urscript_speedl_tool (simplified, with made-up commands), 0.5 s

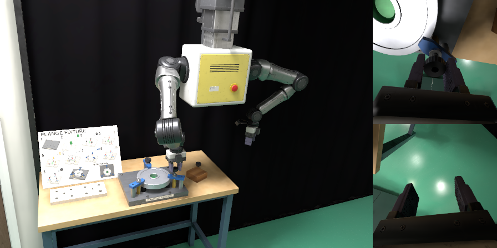R 450 769 1740, 0 100 0, 44 0 90, 66. L -4 809 1415, 0 100 0, 92 0 40, 35. Base. Camera 945, 2 37 93, 100 -7 0

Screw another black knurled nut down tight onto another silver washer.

right: speedl(in_tool([0.000, 0.000, 0.000, 0.00, 0.00, 0.00]), a=5)
right: rq_move(77)
left: speedl(in_tool([0.001, 0.000, 0.023, 0.00, 0.01, 0.00]), a=5)
left: rq_move(255)
set_base([0.000, 0.000, 0.000])
